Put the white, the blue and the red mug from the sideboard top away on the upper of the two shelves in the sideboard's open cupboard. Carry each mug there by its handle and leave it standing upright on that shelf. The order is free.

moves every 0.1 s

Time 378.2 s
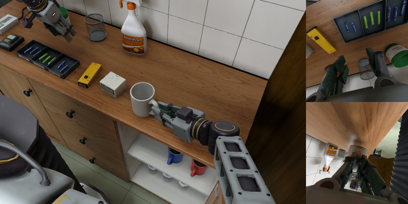C552 R506659364434538564430500428014e529584243 L414645446518594529415500553061e304579416

Re499506500
hold
Re498508499
hold
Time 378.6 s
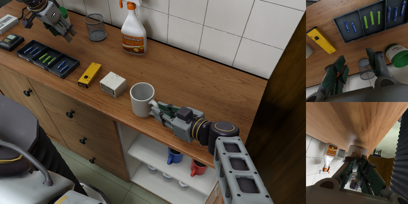C552 R506659364434538564430500428014e529585242 L414645446518594529415500553061e304579416

Re498507499
hold
Re498509499
hold
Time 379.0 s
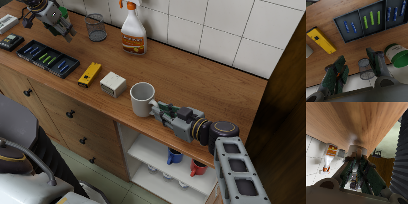C552 R506659364434538564430500428014e528587241 L414645446518594529415500553061e304579416

R498498499501500501500e497509497
Re497509498
hold
Re497509498
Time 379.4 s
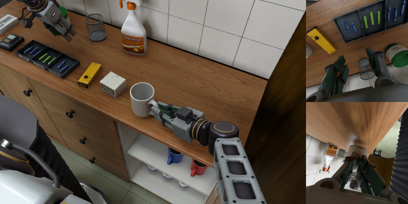C552 R505659364433537565430500428014e527589240 L414645446518594529415500553061e304579416

hold
Re496512498
Re495513497
Re495513497
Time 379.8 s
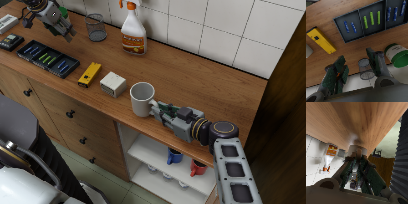C552 R505659364433537564430500428014e526592239 L414645446518594529415500553061e304579416

Re495512497
R499498499e495513498
Re495513498
Re494514498
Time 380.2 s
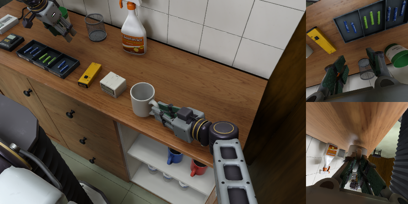C552 R506659364433537564430500428014e524596237 L414645446518594529415500553061e304579416

Re493516497
Re492516497
Re492518498
Re491518498
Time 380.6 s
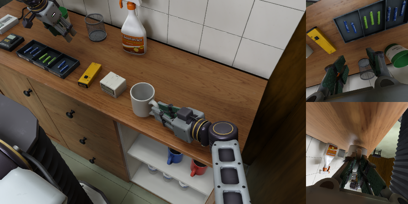C552 R506659364433537564431500428014e522601236 L414645446518594529415500553061e304579416

Re491519498
R499498499e490519498
Re489520499
Re489520500
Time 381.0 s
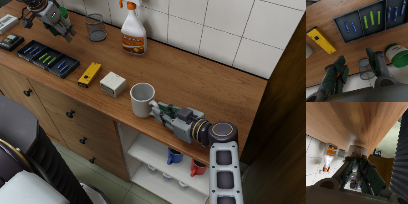C552 R506659364433537564431500428014e518607234 L414645446518594529415500553061e304579416

Re488520500
Re488521501
Re487521501
Re487521502
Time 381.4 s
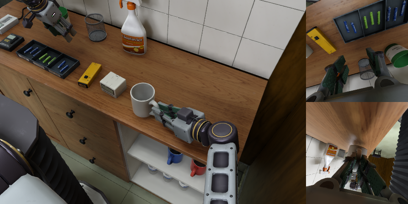C552 R506659364433537564431500428014e513615234 L414645446518594529415500553061e304579416

Re486521503
Re485521504
Re485521505
Re485521506
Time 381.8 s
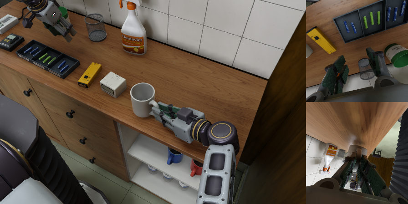C552 R506659364433537564431500428014e507623234 L414645446518594529415500553061e304579416

R498498500e485521506
R495496496e483519504
R489493488500498501500e484512496
R481491477500496501500e487502486
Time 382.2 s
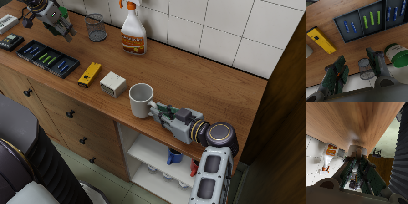C552 R504658362433538564431500427014e501629234 L414645446518594529415500553061e304579416

R472491466501494501500
R467496459501492501500
R465506457501492501500
R468520460501493501500
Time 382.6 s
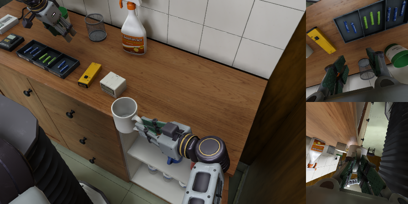C552 R492658347427538557438500421014e493626222 L414645446518594529415500553061e304579416

R474534466501495501500e481499483
R481547474500497501500
R488557482
R494561490
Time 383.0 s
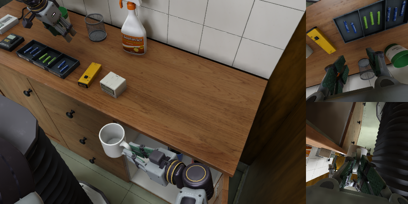C552 R484677336424537554442500419014e485628217 L414645446518594529415500553061e304579416

R498563495501501500500
R500562497500503500500
R500562498500503500500
R501562500500504500500e493521526
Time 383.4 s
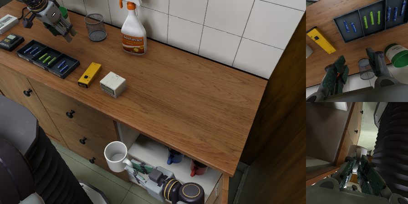C552 R484704334426537556440500420014e480637225 L414645446518594529415500553061e305579416

R502562503500506500500
R504561507500510500500
R504559513500514500500
R505554519500518499500
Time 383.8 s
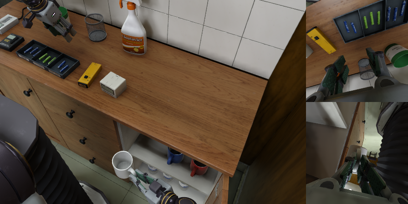C552 R486731337434536565430500429014e475647238 L414645446518594529415500553061e304579416

R507545524500522499500
R509534528500525500500
R509523531500527500500
R510514533500527500500
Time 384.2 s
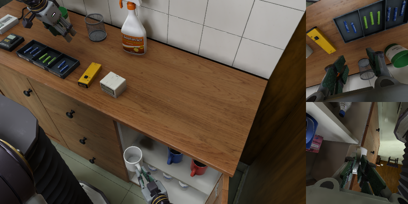C552 R489748349460537584410500456014e464654250 L414645446518594529415500553061e304579416

R510507533500527500500
R511502532500527500500
R510500529500525500500e469505515
R510500526501522500500e475504520
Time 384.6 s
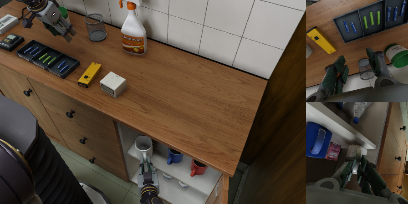C552 R493751362493538592400500493014e450657257 L414645446518594529415500553061e304579416

R509503522501517500500
R508506517501512500500
R507510512501507500500
R506510509
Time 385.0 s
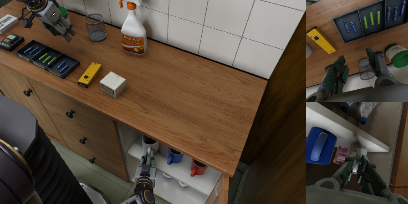C552 R496755370510538592401500511014e445658267 L414645446518594529415500553061e304579416

R504506505501501500500
R502502502
hold
hold
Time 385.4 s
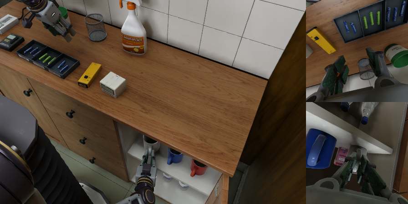C552 R497756372511536593401500512014e446658271 L413645446518594529415500553061e304579416

hold
hold
R501502499498500500524
hold
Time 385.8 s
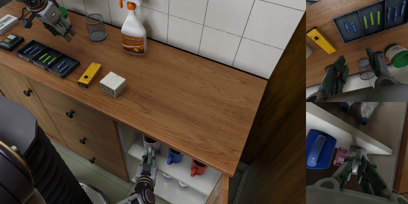C552 R497757372511537592401500512022e446658271 L413645446518594529415500553061e304579416

hold
R500498499500500500500
hold
hold
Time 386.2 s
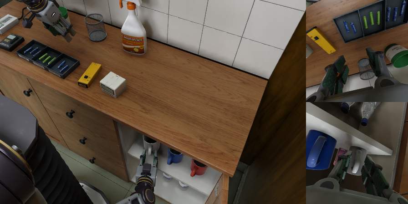C552 R497757372511538592401500512038e446658271 L414645446518594529415500553061e304579416

R499497495500500500506
R498494486
R496490473499500500518
R491484462498500500500
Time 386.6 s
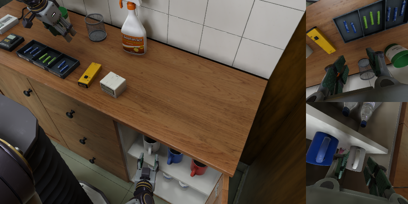C552 R496754364511539591401500512057e443658264 L414645446518594529415500553061e304579416

R487479457498500500520
R483475456497500501500e472486452
R483474457496500501520e466483460
R484475461496500500500e469482465
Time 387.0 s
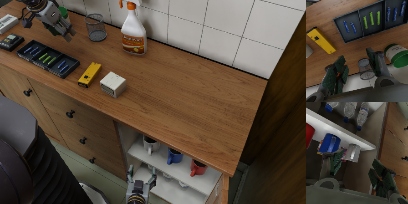C552 R489744347511544589401500512085e432652244 L413645446518594529415500553061e304579416

R487478466497500500509
R490484475
R493489483499500500500
R496494490
